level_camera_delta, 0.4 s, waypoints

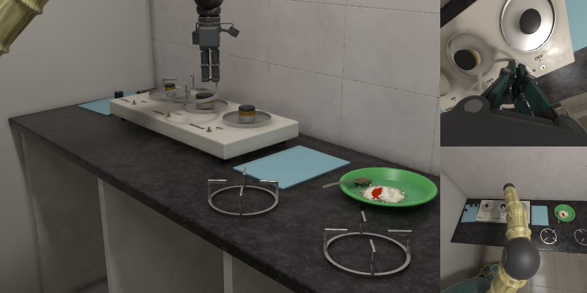R -37 391 1711, -1 100 0, -8 0 -100, 5. Base. Camera 597, -1 34 94, 100 2 0

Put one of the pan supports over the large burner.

R534510614501501500495
